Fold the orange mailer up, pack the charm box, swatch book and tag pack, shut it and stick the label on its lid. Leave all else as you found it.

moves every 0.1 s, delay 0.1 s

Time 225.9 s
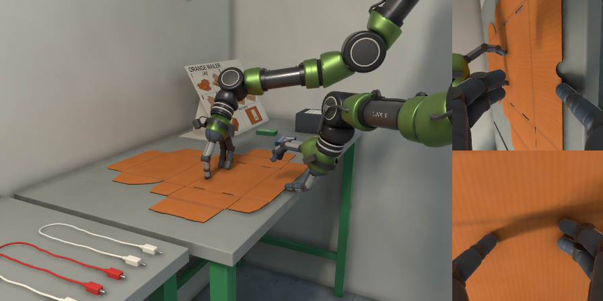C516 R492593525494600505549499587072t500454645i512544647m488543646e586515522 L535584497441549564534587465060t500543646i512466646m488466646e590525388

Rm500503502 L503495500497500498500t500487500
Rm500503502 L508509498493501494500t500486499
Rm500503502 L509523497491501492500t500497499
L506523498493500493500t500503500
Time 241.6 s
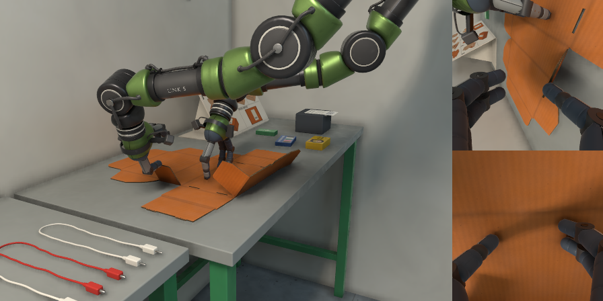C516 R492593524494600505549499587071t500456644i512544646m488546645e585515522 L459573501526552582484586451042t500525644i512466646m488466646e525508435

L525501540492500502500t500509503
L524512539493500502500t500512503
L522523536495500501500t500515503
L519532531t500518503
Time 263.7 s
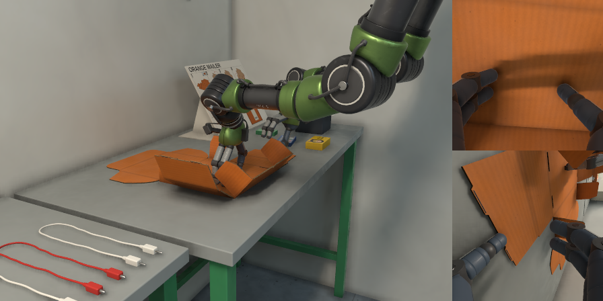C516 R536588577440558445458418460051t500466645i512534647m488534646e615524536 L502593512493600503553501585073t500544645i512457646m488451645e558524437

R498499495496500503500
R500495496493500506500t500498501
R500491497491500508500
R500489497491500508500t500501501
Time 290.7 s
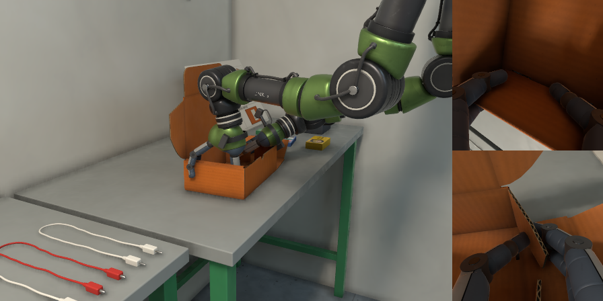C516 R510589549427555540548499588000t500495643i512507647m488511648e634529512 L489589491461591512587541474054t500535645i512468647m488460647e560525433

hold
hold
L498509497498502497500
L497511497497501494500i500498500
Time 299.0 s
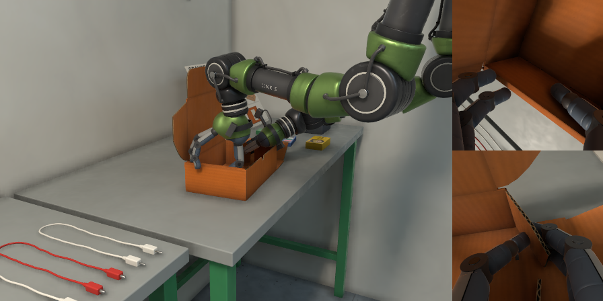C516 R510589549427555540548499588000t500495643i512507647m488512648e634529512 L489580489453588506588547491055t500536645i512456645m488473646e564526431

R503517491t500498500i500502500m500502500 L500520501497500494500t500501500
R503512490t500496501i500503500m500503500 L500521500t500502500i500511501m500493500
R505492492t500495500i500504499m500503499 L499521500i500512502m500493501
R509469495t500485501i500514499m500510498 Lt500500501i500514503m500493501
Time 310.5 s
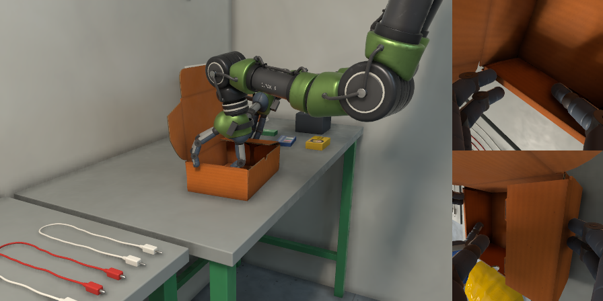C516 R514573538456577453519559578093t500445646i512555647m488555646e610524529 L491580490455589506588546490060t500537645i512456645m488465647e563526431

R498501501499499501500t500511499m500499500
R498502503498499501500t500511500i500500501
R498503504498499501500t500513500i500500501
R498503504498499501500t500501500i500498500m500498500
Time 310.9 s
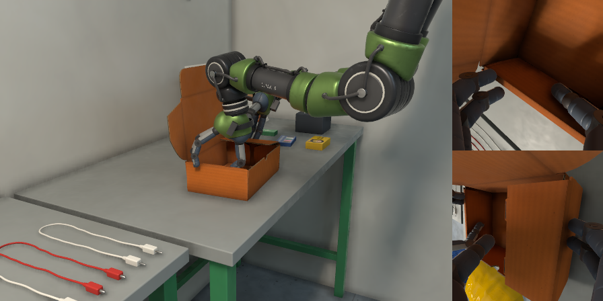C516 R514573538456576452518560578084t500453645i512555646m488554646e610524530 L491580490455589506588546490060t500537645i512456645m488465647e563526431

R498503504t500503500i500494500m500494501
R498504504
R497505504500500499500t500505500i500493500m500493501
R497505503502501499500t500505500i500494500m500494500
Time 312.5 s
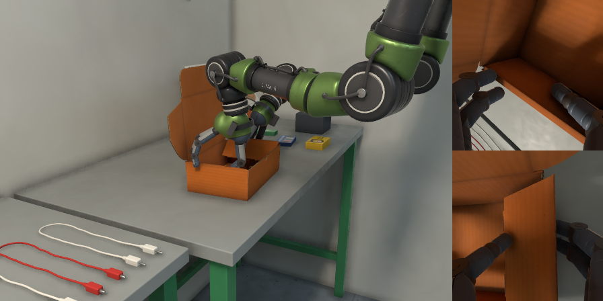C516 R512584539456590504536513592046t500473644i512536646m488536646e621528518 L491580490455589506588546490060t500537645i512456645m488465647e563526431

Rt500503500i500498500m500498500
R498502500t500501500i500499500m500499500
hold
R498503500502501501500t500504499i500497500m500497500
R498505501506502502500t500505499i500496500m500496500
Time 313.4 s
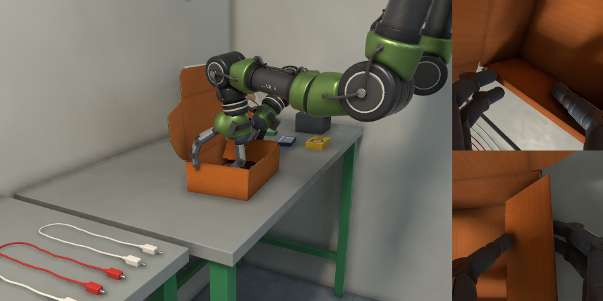C516 R512585540452587514538506592040t500475645i512533647m488532647e624528516 L491580490455589506588546490060t500537645i512456645m488465647e563526431

R500503503506503503500
R500503503504502502500t500504500m500497500
R500503504i500498500
R501502504501500501500t500505499m500498500
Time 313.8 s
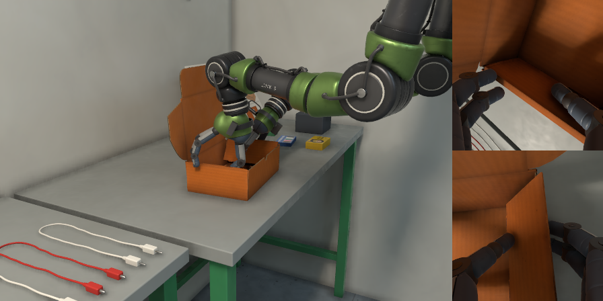C516 R513586541450584523541500591035t500476645i512529646m488528646e627529515 L491580490455589506588546490060t500537645i512456645m488465647e563526431

Rt500505499i500498500m500498500
Rt500505499i500498500m500498500
Rt500505499i500498500
Rt500505499i500498500m500498500 L498501500500500500500
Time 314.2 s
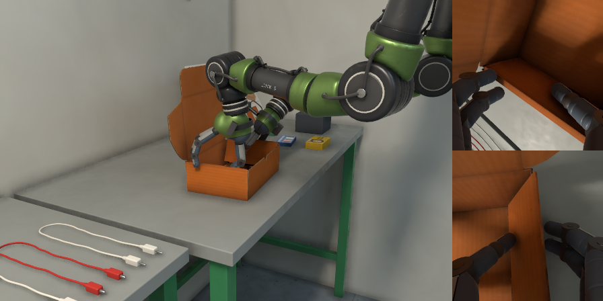C516 R513586541449583523541500591031t500478645i512527646m488526646e628529514 L491580490455589506588546490060t500537645i512456645m488465647e563526431

R498501500t500505499
Rt500505499i500498500
Rt500504499m500498500
Rt500504499i500498500m500497499 Lt500497501i500531492
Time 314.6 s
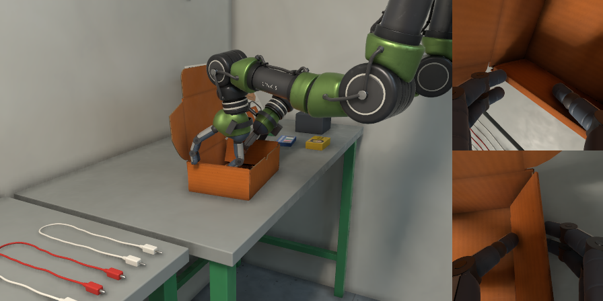C516 R513587542450583523541500591027t500481644i512525646m488525646e628529514 L489579491452587507587549491056t500539645i512468647m488465647e564527430

R501500500t500505499i500497500m500496499 Li500529492
R503500501t500506499i500496500m500495499 L505511498498501495500i500528492
R504499501t500507498i500495499m500494499 L505514498498501494500t500497500i500526493
R505499502t500508498i500495499m500494499 L505517497497501494500t500497499i500525493
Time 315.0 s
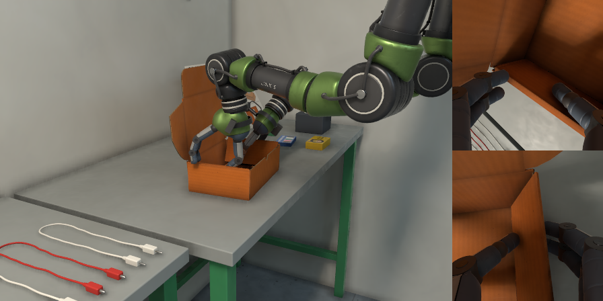C516 R513587542449583523541500591024t500482644i512524646m488524646e628529514 L489579491453588507587548491054t500538646i512470647m488465647e564527431

R504499503t500509497i500494499m500493499 L505520496497500493500t500497499i500525493
R503500504t500511497i500494499 L505523496496500492500i500525494
R502501504t500512496i500494499m500494499 L505524495
Rt500514495m500494499 L504524495496500492500i500527496
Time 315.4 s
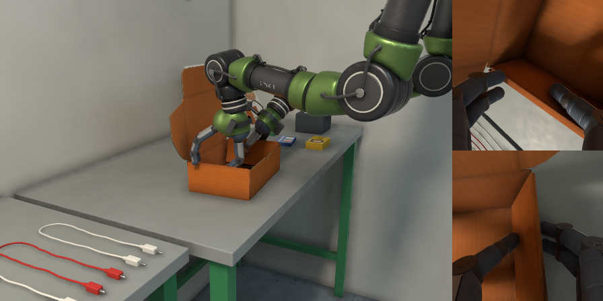C516 R514586542449583523541500591020t500483645i512520646m488520646e629529514 L490579491455589506588546491053t500535645i512465645m488465647e563526431

Rt500516494i500495499m500494499
Rt500517493i500495498m500494498 Lt500502500
Rt500518493i500494498m500493498 Li500532497
Rt500518492m500493497
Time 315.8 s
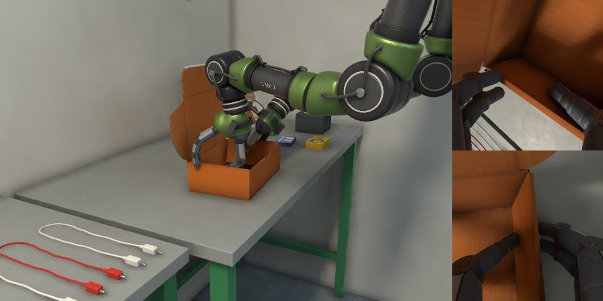C516 R514586542449583523541500591018t500483645i512519645m488518646e629529514 L491580490455589506589545490055t500535645i512461644m488465647e563526431

Rt500519492i500493498m500492497 Li500533498
Rt500519491 Li500534498
R506498505503503499500t500510496i500496499m500496499
R516495509508506496500t500499500i500501500m500500501
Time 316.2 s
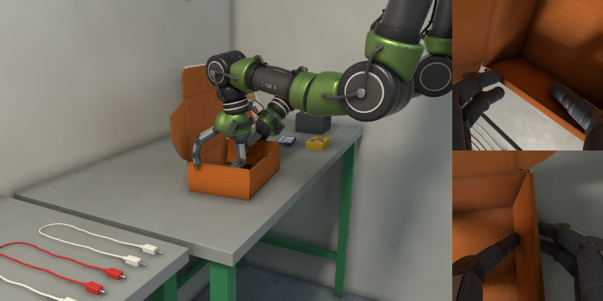C516 R514586542449583523541500591017t500484645i512518645m488518645e629529514 L491580490455589506589545490057t500537645i512461645m488465647e563526431

R519491512514500492500t500499500i500503500m500502500 L500522497497500492500i500534498
R514488511518486487500t500501499i500505501m500505501
R505488507521472482500t500506497i500505500m500506500
R499488503523463478500t500503497i500509500m500509500
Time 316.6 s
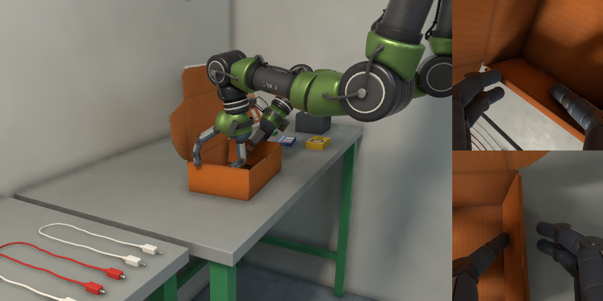C516 R519583544454582533539486591032t500469648i512519645m488519646e632529513 L491580490455589506588546490057t500537645i512461646m488465647e564526431

R496489499526461476500t500496497i500516501m500516501
R495490495529462474500t500496497i500513501m500513501
R495492493529464474500t500497498
R495495492527466475500 Li500534496
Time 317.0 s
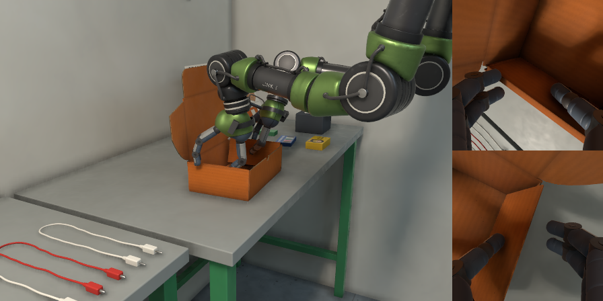C516 R518579544459583538493455589052t500463645i512532646m488532647e622528515 L491579490454589506588546490057t500537645i512461646m488465647e564526431

R495498493520473479500
R497500497512483486500t500502500 Li500535496
Rt500503500
Rt500503501
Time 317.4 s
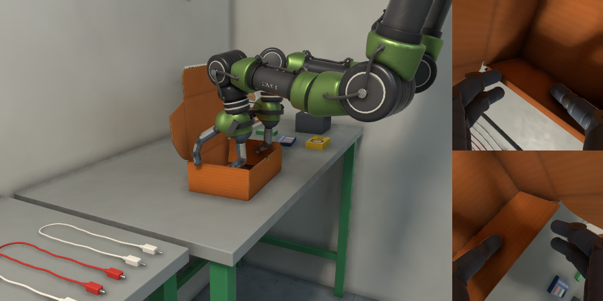C516 R517577541464581546455441567057t500461644i512535646m488535647e614527515 L491579490454589506588546490057t500537645i512461646m488465647e564526431

Rt500504501 Li500534496
Rt500504501
Rt500505501 Li500535495
R500503503501500499500
R502504504501503499500t500505500
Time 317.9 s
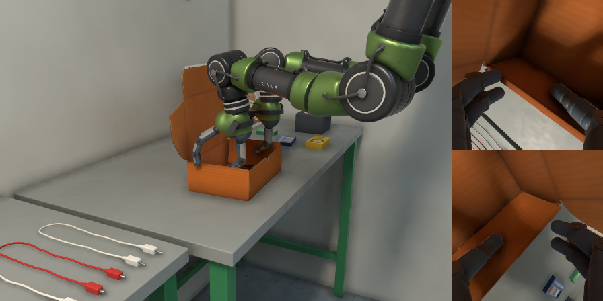C516 R517577541464581546453441566056t500462646i512535646m488535647e613527515 L491579490454589506588546490057t500537645i512462646m488465647e564526431

R503506504501505498500 L500523496
R503509505500502498500
R503511505499498497500
R503512506498492496500
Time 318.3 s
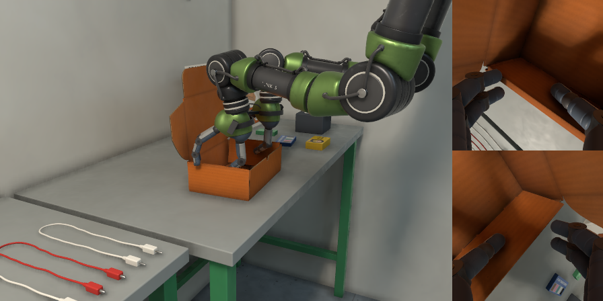C516 R517578541466581547455442568053t500465645i512535646m488535647e613527515 L491579490455589506588546490056t500537645i512462646m488465647e564526431

R503513507497488495500
R502514508496486493500
R501515508495486492500t500497501
R501516507495488492500t500496501
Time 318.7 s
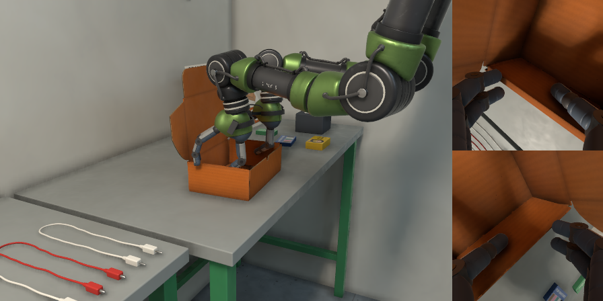C516 R518579541464585538444447564051t500468645i512538646m488535647e612526516 L491579490455589507588546490056t500537645i512462646m488465647e563526431

R500517506494492491500t500495501i500497501
R500517506496495492500t500495501i500495502
Rt500494500i500494503
R499516505498499494500i500492504
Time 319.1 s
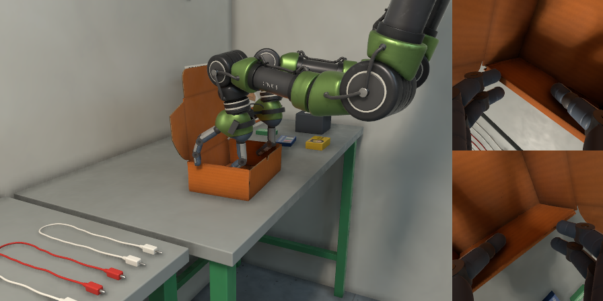C516 R518580542463587532437452561056t500464646i512541644m488535647e610526517 L491580490455589507588546490057t500537645i512460647m488465647e563526431

Ri500491504 Li500537494
Rt500500499i500496504
Rt500506499i500495502m500497499
Rt500511499i500492501m500493499 Li500537493
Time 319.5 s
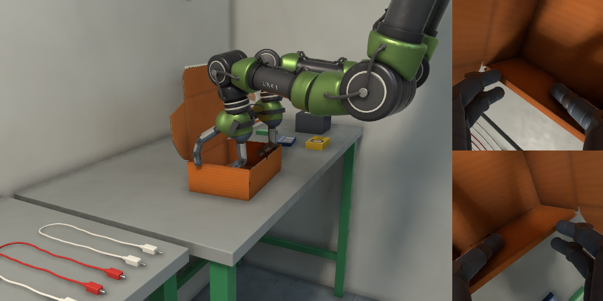C516 R518580542463587531436452560059t500462645i512541645m488535647e610526517 L491580490455589506588546490057t500537645i512461647m488465647e563526431

Rt500514498i500488501m500490499
Rt500510498i500488501m500494499 Lt500502500i500536493m500498500
R498505504498504495500t500506499i500490502m500499500 L502515497497497493500t500508500i500530496m500492500
R497492501500508496500t500497501i500495502m500507501 L507502497497494496500t500507500i500529496
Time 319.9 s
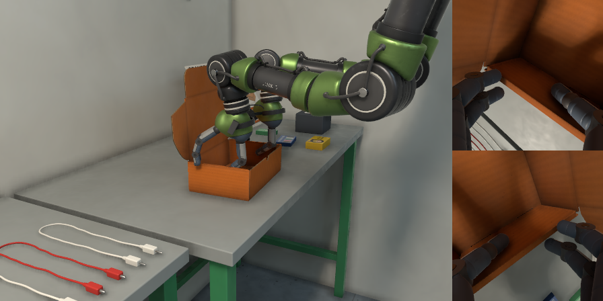C516 R518580542463588531436452560048t500469644i512542644m488527645e610526517 L491579490455589506588546490058t500537645i512461646m488464647e563526431

R500472499502509500500t500488501i500500502m500514501 L511484495499493501500i500529496
R505452496506508507500t500486501i500503501m500514501 L515462493502493507500i500528496
R515440496508511512500 L515447487507491511500i500518496
R526439500509517514500 L512440478510487512500i500487502
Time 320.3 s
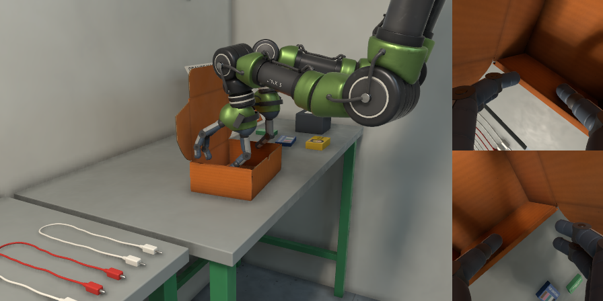C516 R517571542464585538444448564064t500459645i512541646m488540647e611527516 L493573489450587503587550496055t500544645i512485644m488457647e567528429

R535455513507531513500 L501455462513478505500i500474503
R540477529502547510500 L487478447515469495500i500473503
R543495542498560510500 L478495435519461488500
R545504548495566512500 L478499428524456486500
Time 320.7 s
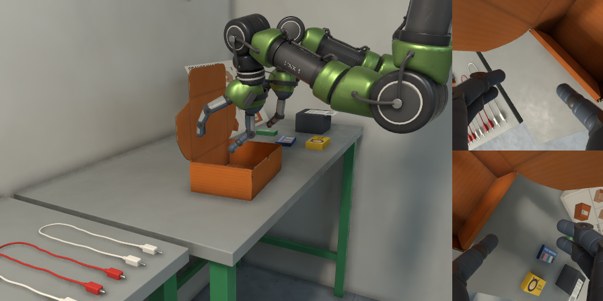C516 R529557548471577556479437575069t500456645i512542646m488542647e622528514 L494559476447585502582551526067t500544645i512463647m488457647e574529421

R548506549494568515500 L486493424528454488500i500496500
R550506549493568518500 L496484423529454491500
R551505549492567520500 L504476424530455493500
R551505550491567521500 L507471426530456494500
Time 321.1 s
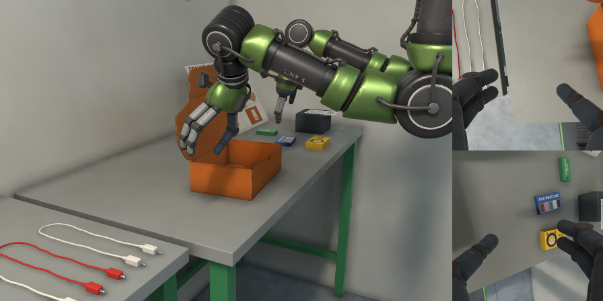C516 R545558565505580560549446568069t500456645i512542646m488542647e628529514 L489557451458591506560523577070t500544645i512457647m488457647e580529416

R550506551490566522500 L507476442524466495500
R550506552489566523500 L504485465515479497500
R550507553489565525500 L501494486506491499500
R551508552489564527500 L501499496
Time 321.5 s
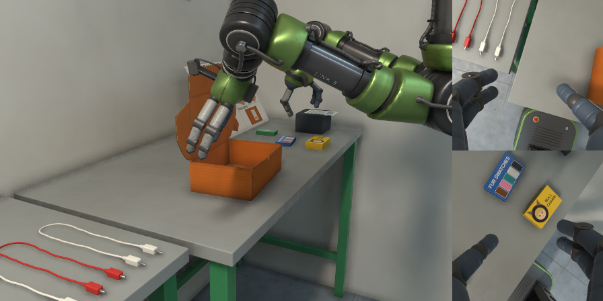C516 R563561581522590537594471515069t500456645i512542646m488542647e633529513 L490549433460590515528497596070t500544645i512457647m488457647e588529417

R547516546490555526500
R539527536492543522500
R527540524495528515500
R514549512
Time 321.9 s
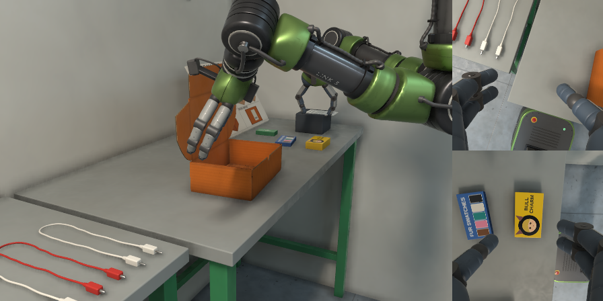C516 R577567595511598515591497459069t500456645i512542646m488542647e635529511 L491549433459590514527497596070t500544645i512457647m488457647e589529417

R506544505
R502528500
R501512500501501500500
hold
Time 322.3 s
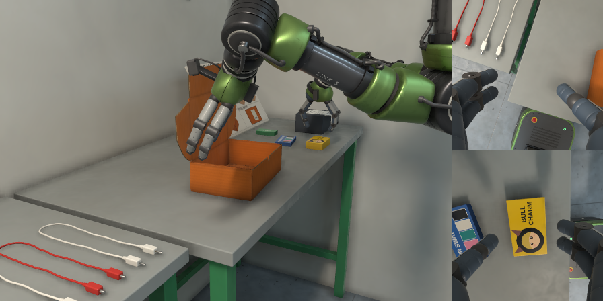C516 R579580598508599513587500451069t500456645i512542646m488542647e636529509 L490549433459590514527497596070t500544645i512457647m488457647e589529417

hold
hold
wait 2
R502498499 L501499499
L501499498
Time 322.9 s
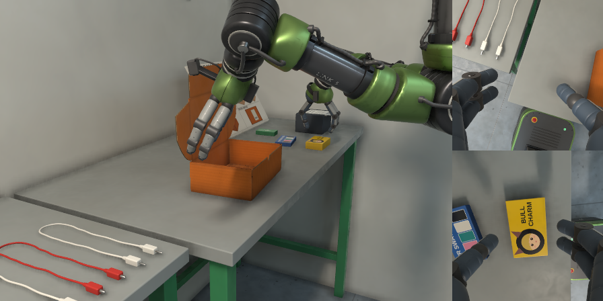C516 R579580598508599514587500451069t500456645i512542646m488542647e637529509 L490549433459590514527497596070t500544645i512457647m488457647e589529417

R503498499
hold
hold
hold
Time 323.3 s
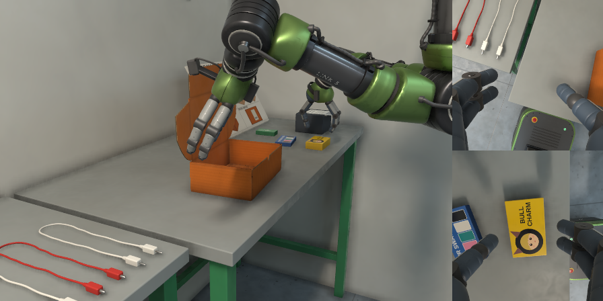C516 R579580597508599514587500451069t500456645i512542646m488542647e637529509 L491549433459590514527497596070t500544645i512457647m488457647e589529417

R499510499t500494500i500507500m500507500
R497521499
R498526499
R499525499
R500523500t500499500
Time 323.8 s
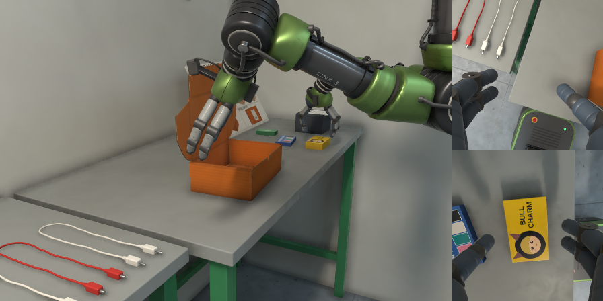C516 R579585597508599513587500451080t500451645i512548646m488548647e637529509 L490549433459590514527497596070t500544645i512457647m488457647e589529417

R500521499t500499500
R500515499
hold
R501502500
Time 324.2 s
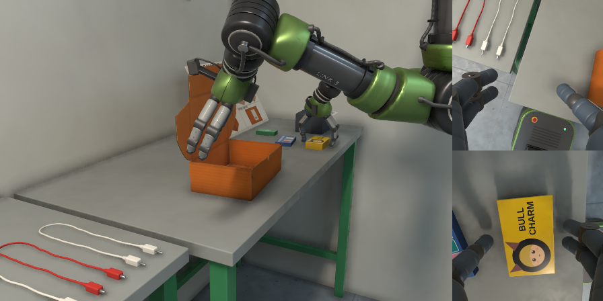C516 R578592597508599513587500451082t500450645i512549646m488549647e637529509 L491549433459590514527497596070t500544645i512457647m488457647e589529417

hold
hold
hold
Rt500508500i500491500m500492500
Rt500512500i500487500m500488500
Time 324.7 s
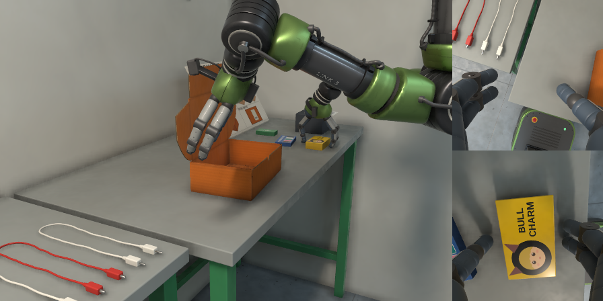C516 R578593597508599514587500451082t500450645i512549646m488549647e636529509 L491549433459590514527497596070t500544645i512457647m488457647e589529417

Rt500512500i500487500
Rt500512500i500488500m500488500
Rt500512500i500489500m500488500
Rt500503500i500498500m500498500
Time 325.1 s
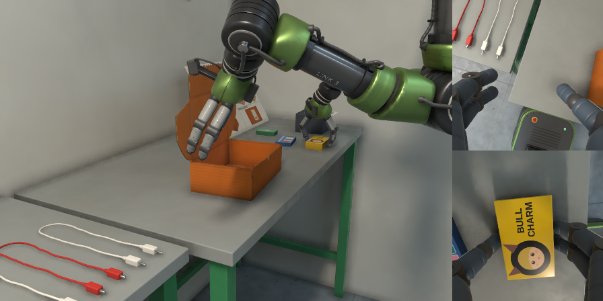C516 R578593597508599514587500451055t500463646i512535646m488536647e637529509 L491549433459590514527497596070t500544645i512457647m488457647e589529417

Rt500505499i500496499m500497499
Rt500508498i500494499m500495499
R501491500
R500476500t500510498i500492499m500493499
R500457499i500491499m500492499
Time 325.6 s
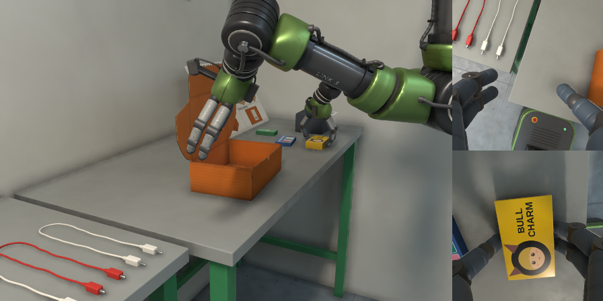C516 R578592597508599513587500451053t500465645i512535646m488535647e637529509 L490549433459590514527497596070t500544645i512457647m488457647e589529417

R500440499t500509499
R495433492500496500500
R486435481500491500500
R474450466499483499500
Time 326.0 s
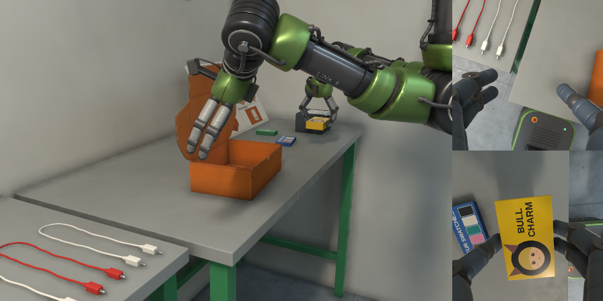C516 R577573596507599514588500453053t500465645i512534647m488535647e637529509 L491549433459590514527497596070t500544645i512457647m488457647e589529417

R464470453499476498500
R457486444499472498500
R453496440499470498500
R452499438498469498500
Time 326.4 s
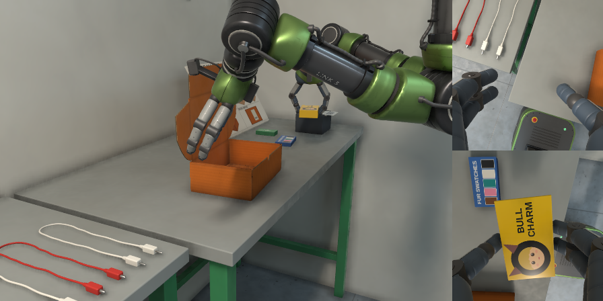C516 R565562581506599515597498477052t500465645i512534647m488535647e637529509 L490549433459590514527497596070t500544645i512457647m488457647e589529417

R452500438498468499500
R452500438498468499500
R452500438499468500500
R452501438499468500500
